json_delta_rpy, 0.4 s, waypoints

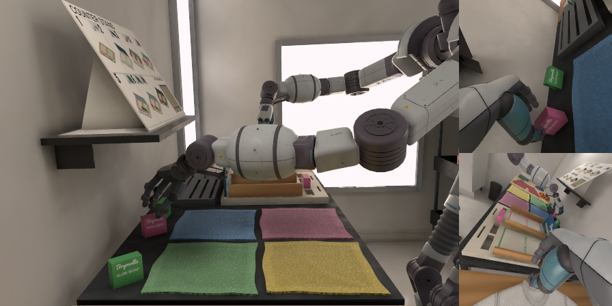R 644 -487 178, 1 -1 -100, 34 94 0, 25, tips 21 35 153, 30 81 155, 6 81 155. L 1006 213 84, 50 18 -84, -60 78 -19, 46, tips 21 -25 153, 29 -91 155, 6 -91 155. Base. Camera 703 1246 434, 7 -98 -18, -100 -6 -4

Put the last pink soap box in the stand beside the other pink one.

{"right": {"position": {"x": 0.1, "y": 0.2, "z": 0.3}, "thumb": {"thumb_x": 0.2, "thumb_y": 0.1, "thumb_z": 0.0}, "index": {"index_x": 0.0, "index_y": 0.9, "index_z": 0.1}, "middle": {"middle_x": 0.0, "middle_y": 0.1, "middle_z": 0.0}}, "left": {"position": {"x": -5.1, "y": 1.0, "z": -32.9}, "thumb": {"thumb_x": 0.2, "thumb_y": -0.3, "thumb_z": 0.2}, "index": {"index_x": 0.0, "index_y": 0.0, "index_z": -0.5}, "middle": {"middle_x": 0.0, "middle_y": 0.5, "middle_z": -0.4}}, "base": {"forward": 0.1, "left": 0.0, "turn_left": 0.0}}
